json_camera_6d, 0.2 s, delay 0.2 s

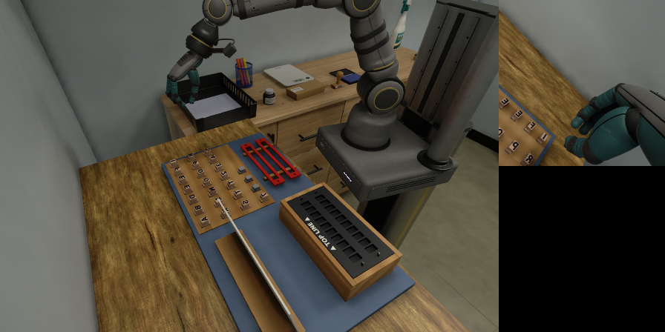R -154 -161 694, 2 76 65, -89 31 -34, 11, tips 13 29 103, 17 52 104, 3 55 105. Base. Camera 550, -1 -76 -65
{"arm": {"position": [-0.154, -0.161, 0.694], "rotation": [0.463, 0.571, -0.678, -0.886, 0.314, -0.340], "gripper": 0.011, "thumb": [0.013, 0.029, 0.103], "index": [0.017, 0.052, 0.104], "middle": [0.003, 0.055, 0.105]}, "base": [0.000, 0.000, 0.000]}

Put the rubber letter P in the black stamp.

{"arm": {"position": [-0.166, -0.137, 0.690], "rotation": [0.482, 0.569, -0.666, -0.876, 0.322, -0.359], "gripper": 0.023, "thumb": [0.012, 0.022, 0.105], "index": [0.018, 0.057, 0.106], "middle": [0.003, 0.057, 0.106]}, "base": [0.000, 0.000, 0.000]}
